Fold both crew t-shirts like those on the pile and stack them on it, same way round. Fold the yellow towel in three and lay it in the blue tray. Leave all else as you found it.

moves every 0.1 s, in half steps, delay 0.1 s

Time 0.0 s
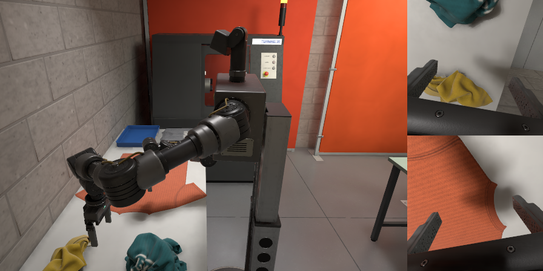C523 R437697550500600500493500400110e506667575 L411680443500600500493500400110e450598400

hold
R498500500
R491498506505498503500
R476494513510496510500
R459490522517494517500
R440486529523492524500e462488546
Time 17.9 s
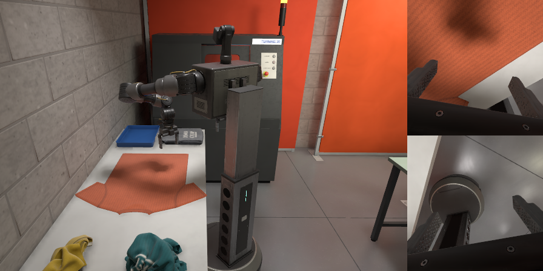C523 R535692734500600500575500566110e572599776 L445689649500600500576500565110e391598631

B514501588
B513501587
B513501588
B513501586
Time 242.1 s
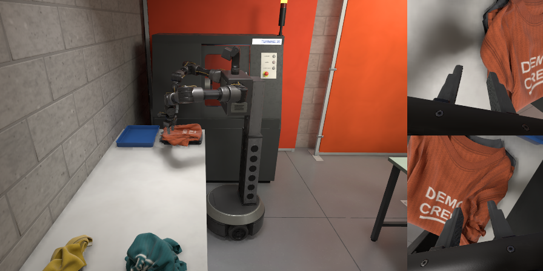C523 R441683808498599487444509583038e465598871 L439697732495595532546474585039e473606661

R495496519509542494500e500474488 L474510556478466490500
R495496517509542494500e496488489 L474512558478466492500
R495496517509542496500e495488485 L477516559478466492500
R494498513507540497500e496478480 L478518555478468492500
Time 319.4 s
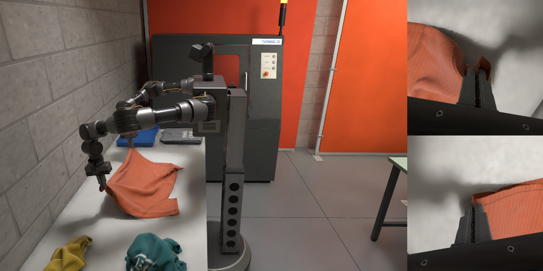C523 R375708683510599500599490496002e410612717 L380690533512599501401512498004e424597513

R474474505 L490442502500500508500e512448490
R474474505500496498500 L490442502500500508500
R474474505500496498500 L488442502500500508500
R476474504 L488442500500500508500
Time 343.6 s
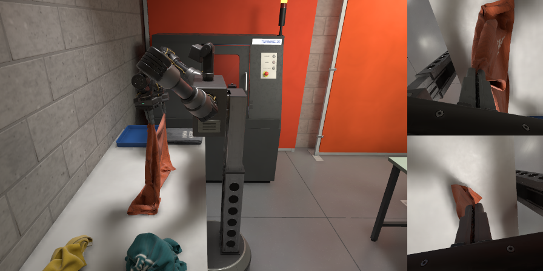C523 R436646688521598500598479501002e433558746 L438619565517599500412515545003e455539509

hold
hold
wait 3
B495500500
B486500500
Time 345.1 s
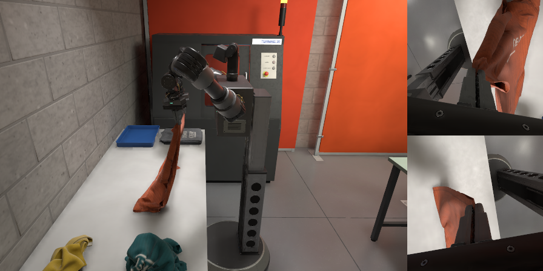C523 R472646688521598500598479501002e467558746 L474619566517599500412515545003e489539509

B431500500
B432500500
B437500500
B442500500
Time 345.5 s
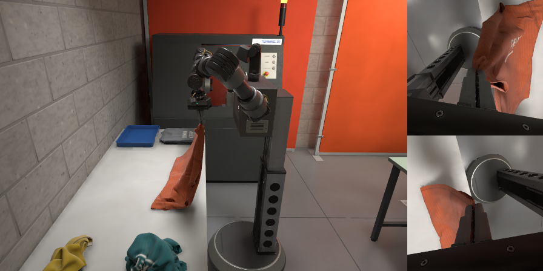C523 R502646688520598500598480501002e495558747 L504619566516599500412515545003e518539509

B452500500
B461500500
B469500500
B481500500
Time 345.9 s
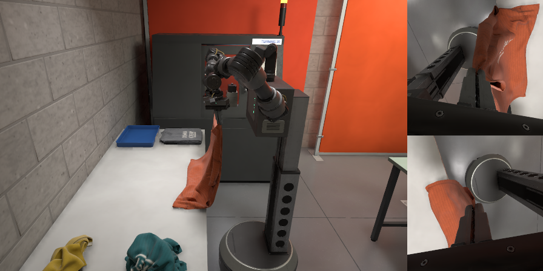C523 R521645688520598500598480501002e517558747 L524619566516599500412514545003e539539509

B492500500
hold
hold
hold
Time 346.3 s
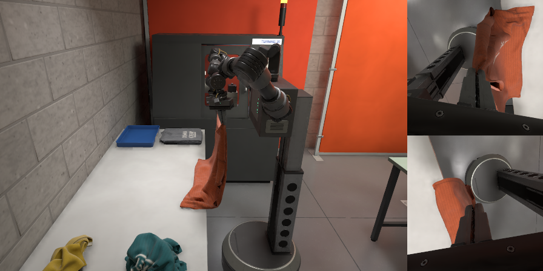C523 R524646688520598500598480501002e522558747 L526619566516599500412515545003e544539509

hold
hold
hold
R500500500
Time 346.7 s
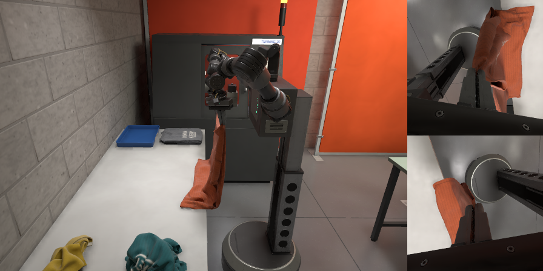C523 R524646688520598500598480501002e522558747 L527619566516599500412515545003e544539509

hold
hold
hold
hold
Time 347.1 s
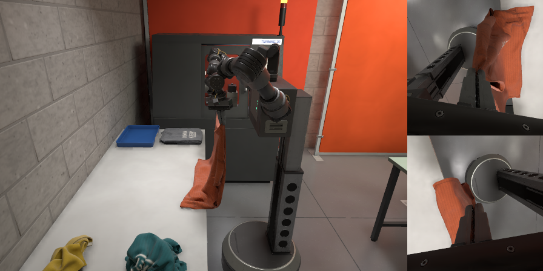C523 R524646688521598500598479501002e522558747 L526619566517599500412515545003e544539509

hold
hold
hold
hold
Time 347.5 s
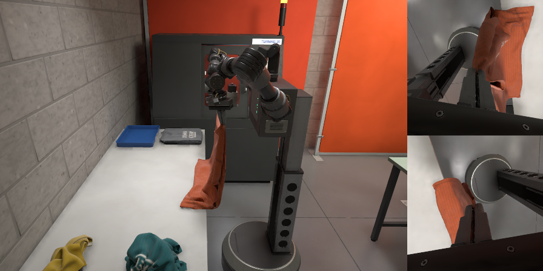C523 R524646688521598500598479501002e522558747 L526619566517599500412515545003e544539509

hold
hold
hold
hold
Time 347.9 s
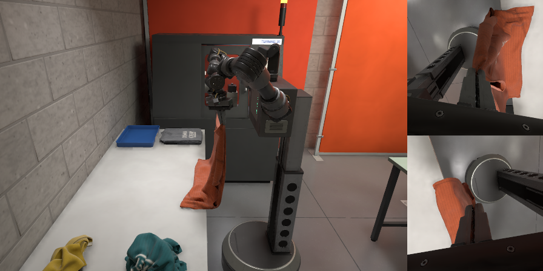C523 R524646688521598500598479501002e522558747 L526619566517599500412515545003e544539509

hold
hold
hold
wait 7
B498500500
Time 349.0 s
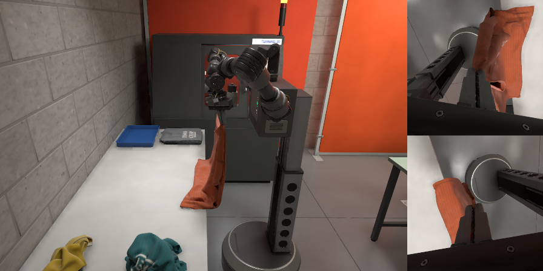C523 R524646688521598500598479501002e522558747 L526619566517599500412515545003e544539509

B489500500
B477500500
B464500500
B452500500
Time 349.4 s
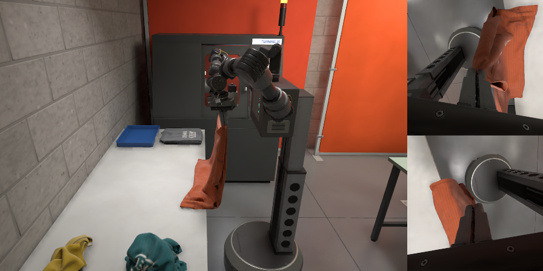C523 R529646688521598500598479501002e526558747 L531620566517598500412515545003e548539510

B443500500
B437500500
B434500500
B435500500
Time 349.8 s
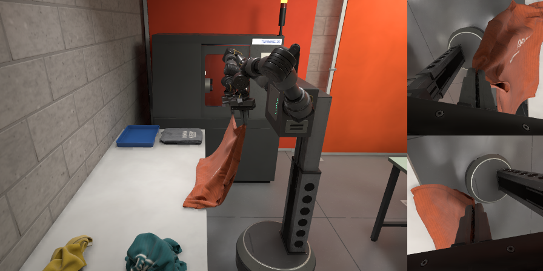C523 R555646689521598500598479501002e548558747 L557619566517599500412515545003e571539510

B438500500
B442500500
B451500500
B462500500
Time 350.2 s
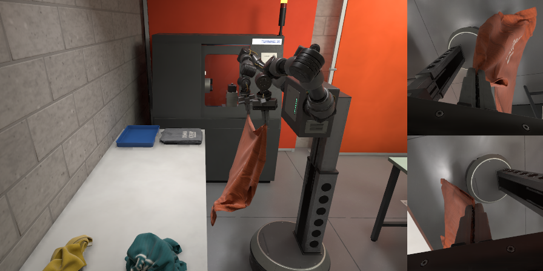C523 R580646689520598500598480501002e574558747 L582619567516599500412514545003e597539510

B474500500
B487500500
hold
hold
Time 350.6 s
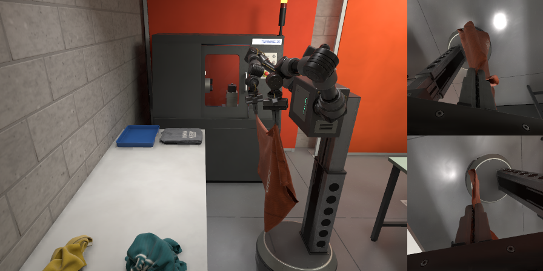C523 R590645689520598500598480501002e586558748 L592619567516599500412514545003e609539510

hold
hold
hold
hold
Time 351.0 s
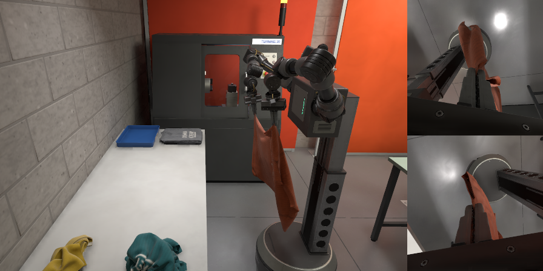C523 R588646689521598500598479501002e586558748 L590619567517599500412515545003e608539510

hold
hold
hold
hold
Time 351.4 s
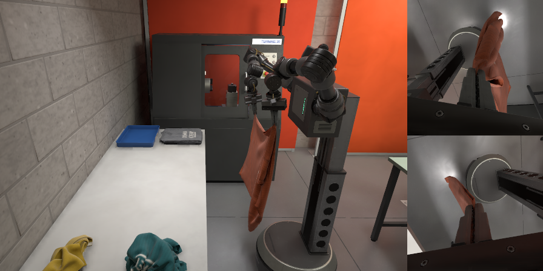C523 R588646689521598500598479501002e586558748 L590619567517599500412515545003e608539510

hold
hold
hold
hold
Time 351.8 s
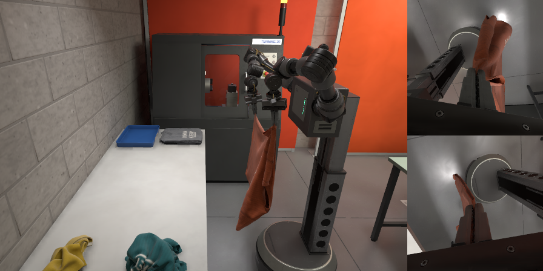C523 R589646689521598500598479501002e586558748 L591619567517599500412515545003e608539510

hold
hold
hold
hold
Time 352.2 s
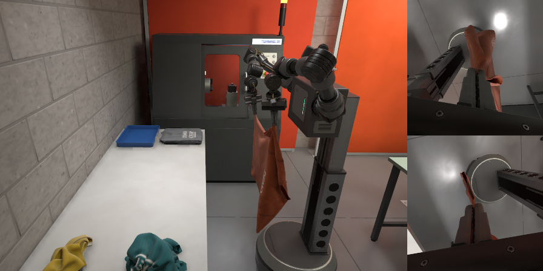C523 R589646689521598500598479501002e586558748 L591619567517599500412515545003e608539510

hold
hold
hold
hold
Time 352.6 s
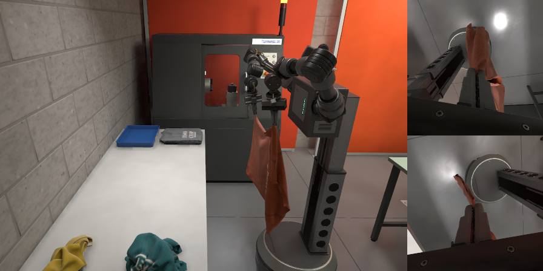C523 R589646689521598500598479501002e586558748 L591619567517599500412515545003e608539510

hold
hold
hold
hold
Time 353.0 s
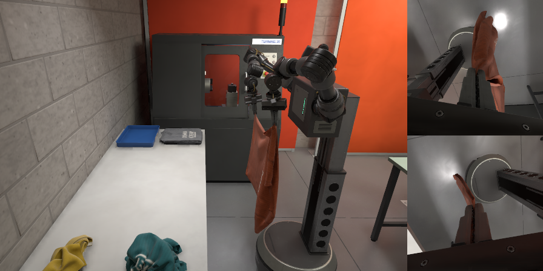C523 R589646689521598500598479501002e586558748 L591619567517599500412515545003e608539510

hold
hold
hold
hold
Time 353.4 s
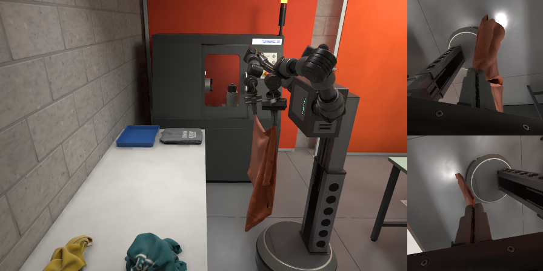C523 R589646689521598500598479501002e586558748 L591619567517599500412515545003e608539510

hold
hold
hold
R500504500 L500504500500498500500
